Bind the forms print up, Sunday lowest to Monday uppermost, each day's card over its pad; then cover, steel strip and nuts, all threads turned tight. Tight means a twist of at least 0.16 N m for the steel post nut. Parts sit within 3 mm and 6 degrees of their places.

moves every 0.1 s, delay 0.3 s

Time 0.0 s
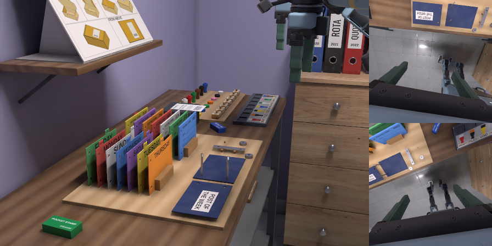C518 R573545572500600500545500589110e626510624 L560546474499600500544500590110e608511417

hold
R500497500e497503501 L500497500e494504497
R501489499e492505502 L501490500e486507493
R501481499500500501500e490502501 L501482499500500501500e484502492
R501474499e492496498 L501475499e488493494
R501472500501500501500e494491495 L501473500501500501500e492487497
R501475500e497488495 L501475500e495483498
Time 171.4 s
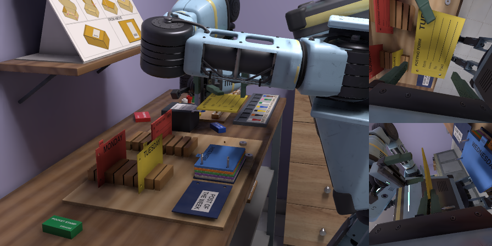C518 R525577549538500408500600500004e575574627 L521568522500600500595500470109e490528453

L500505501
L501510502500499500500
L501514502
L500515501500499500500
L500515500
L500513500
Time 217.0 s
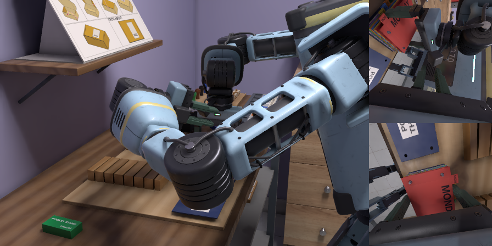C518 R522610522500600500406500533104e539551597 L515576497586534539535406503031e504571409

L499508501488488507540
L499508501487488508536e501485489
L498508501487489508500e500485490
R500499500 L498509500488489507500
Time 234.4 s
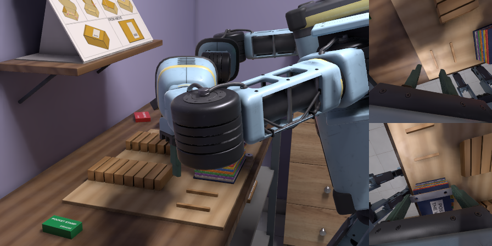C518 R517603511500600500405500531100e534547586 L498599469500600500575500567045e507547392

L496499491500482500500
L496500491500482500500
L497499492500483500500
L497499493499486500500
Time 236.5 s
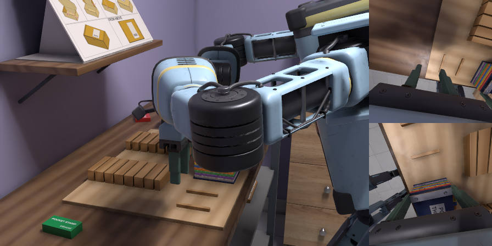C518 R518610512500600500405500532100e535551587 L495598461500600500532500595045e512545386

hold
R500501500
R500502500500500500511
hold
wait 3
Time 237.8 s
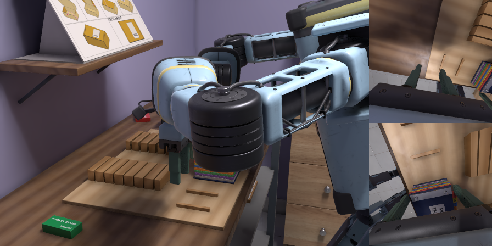C518 R518609512500600500405500532110e535550587 L495598461500600500532500595045e512545386

R526496537500500500460
R529500541500500500469
R531503542
R531503542
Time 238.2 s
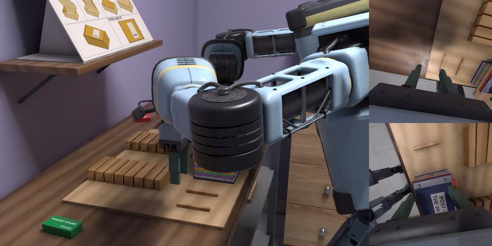C518 R525604521499600500405500532069e539547599 L495598461500600500532500595045e512545386

R530504542e530497540
R528506539
R521517528
R513528516
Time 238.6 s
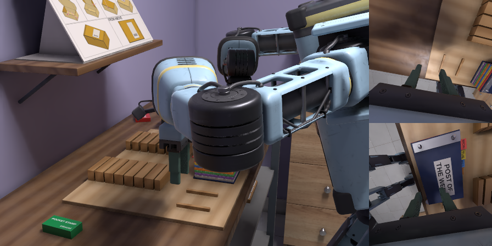C518 R539605539499600500405499532045e552548618 L495598461500600500532500595045e512545386

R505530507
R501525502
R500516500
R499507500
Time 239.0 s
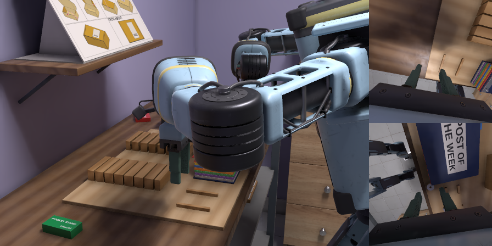C518 R547616550500600500405500532045e561553625 L495598461500600500532500595045e512545386

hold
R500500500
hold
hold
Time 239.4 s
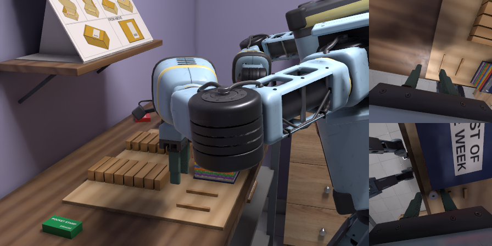C518 R547620550500600500405500532045e561556625 L495598461500600500532500595045e512545386

hold
R500499509500500500490
R500498519
R501498526
R502499528
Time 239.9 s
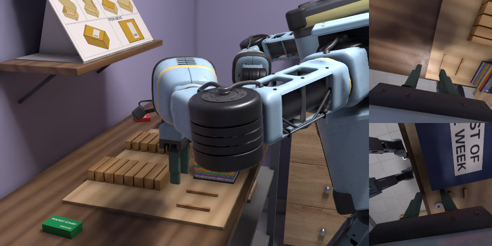C518 R547620551500600500405500532037e563555626 L495598461500600500532500595045e512545386

R502504520
R501510509
R499511502
R499507500 L500500500
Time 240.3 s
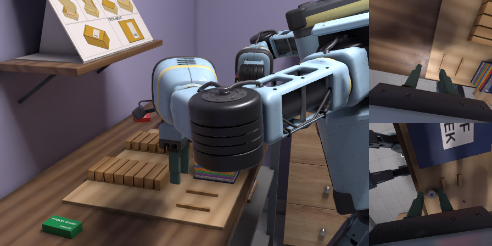C518 R548621562500600500405500532035e573553634 L495598461500600500532500595045e512545386

R500504500
hold
hold
R500500500500500500478
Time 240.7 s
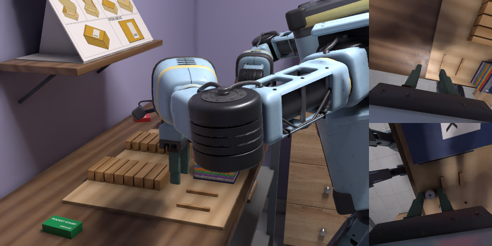C518 R548623562500600500405500532035e573554634 L495598461500600500532500595045e512545386

hold
hold
hold
R500498500
R500491500
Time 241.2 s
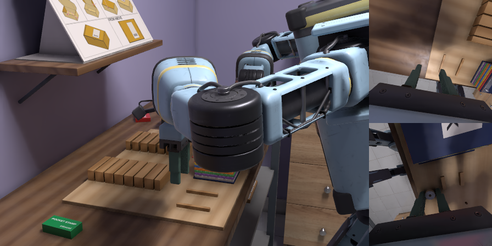C518 R548624563500600500405500532022e573554634 L495598461500600500532500595045e512545386

R500482500e497487501
R499476499500496499500
R498474498500492499500
R496480497500488500500
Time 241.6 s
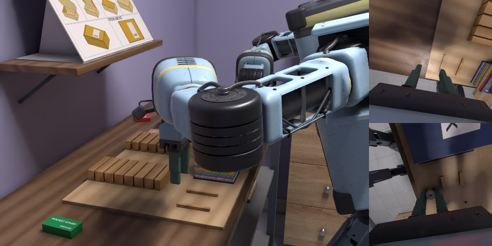C518 R548621563500600500405500532021e573552634 L495598461500600500532500595045e512545386

R495488496500484500500
R494491495500482500500
R494491495500481500500
R494491496500481500500
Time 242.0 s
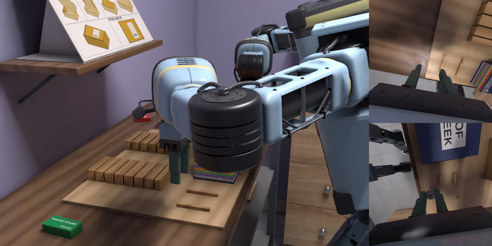C518 R547611562500600500402500518021e571546634 L495598461500600500532500595045e512545386

R494491496500482500500
R494491495500482501500
R494491495500482501500
R494492494500482500500e492490494
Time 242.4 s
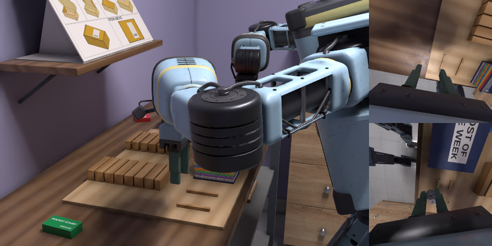C518 R544607560501600500401501489021e567543632 L495598461500600500532500595045e512545386

R494493490500482500500
R493495481500481500500
R493498471500481500500
R492499465500482500500
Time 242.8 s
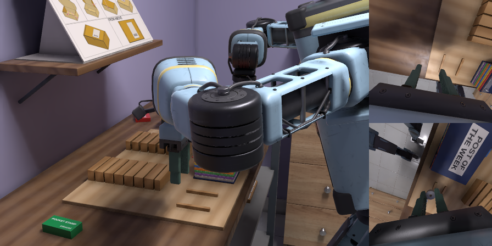C518 R541604557500600500408500462021e564540629 L495598461500600500532500595045e512545386

R492500462500482500500
R492500462500482500500
R492500462500482500500
R492500462500482500500
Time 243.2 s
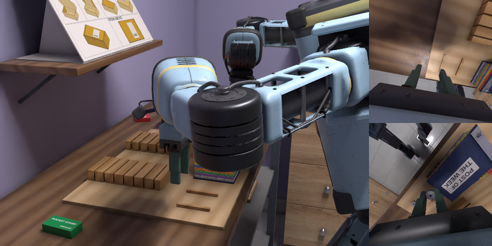C518 R538603544500600500422500437021e550540617 L495598461500600500532500595045e512545386

R492500462500481501500e479497463
R492500462499481501500
R493500462499483500500
R494501467500486500500
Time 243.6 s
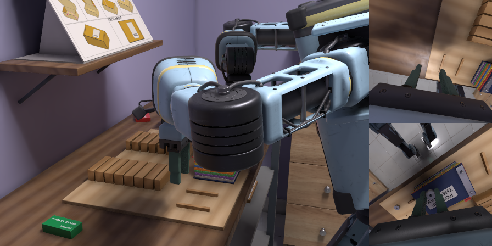C518 R534603527500600501443501418021e539540601 L495598461500600500532500595045e512545386

R494502474500489500500
R496503484500494500500
R498502493
R499501498
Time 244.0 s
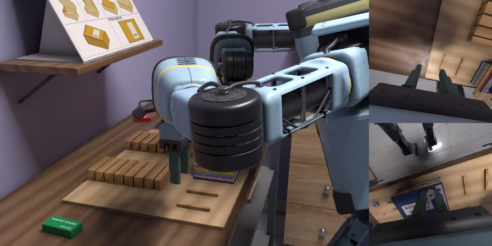C518 R530603512500600501465501406021e534541587 L495598461500600500532500595045e512545386

hold
hold
hold
hold
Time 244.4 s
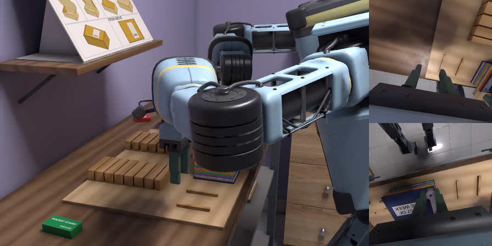C518 R529604509500600501468500405021e533541585 L495598461500600500532500595045e512545386

R496501502
R493501503499500500500
R493504503
R496506502
R499506501
R500505500
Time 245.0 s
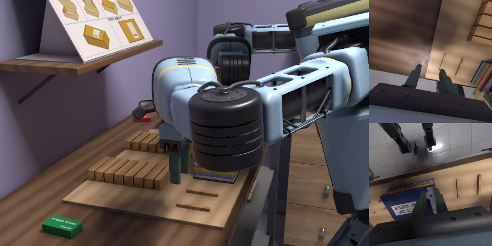C518 R527604509500600500467500405021e533542586 L495598461500600500532500595045e512545386

R500504500
hold
R499501500
hold
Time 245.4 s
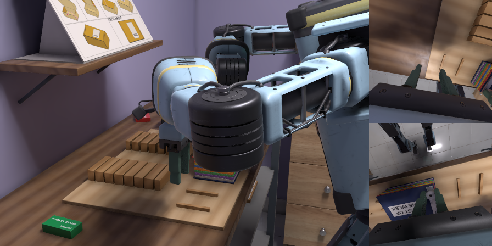C518 R527607510500600500468500405021e534543586 L495598461500600500532500595045e512545386

hold
R499503500
R499505500500504500500
R499503500500523500500
R500500500500543500490e500502500
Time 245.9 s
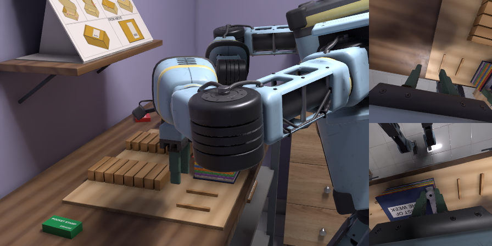C518 R527607510500600500468500405021e534544586 L495598461500600500532500595045e512545386

R500500500500552500500
R500500500500554500500
R500500501500554500500
R500500501500554499500
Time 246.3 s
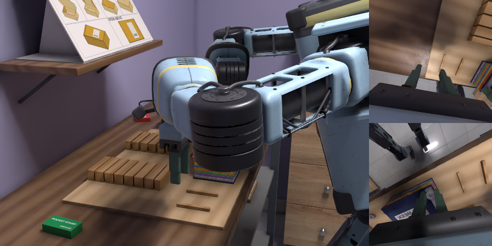C518 R527608510500600500423500436021e534545586 L495598461500600500532500595045e512545386

R500500501500555499500e501506501
R500500501500555499500
R501500501500554499500
R501500501499554499500
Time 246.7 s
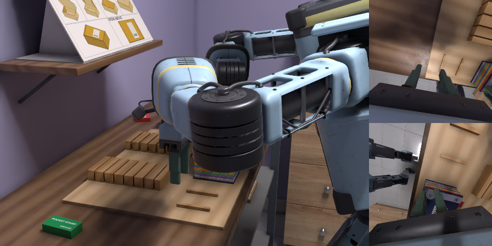C518 R526608510500600500400500503021e534549586 L495598461500600500532500595045e512545386

R501500500499554499500
R501500500500554499500e502507500
R501500500499554499500
R501500500499554499500
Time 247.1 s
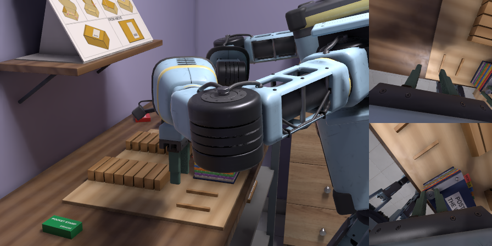C518 R526609510500600500434500575021e535553586 L495598461500600500532500595045e512545386

R501500500499555499500
R501500500499555499500e502510500
R501500499499554499500
R501500499499554499500
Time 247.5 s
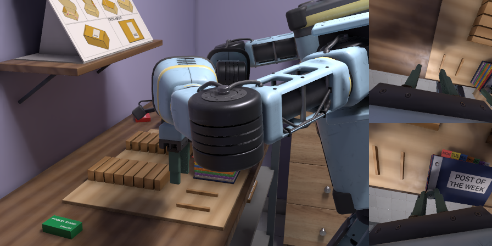C518 R526609510500600500511500599021e536557586 L495598461500600500532500595045e512545386

R501500499499554500500
R500500499499550500500e503510498
R500500499499531500500
R500500499499511500500
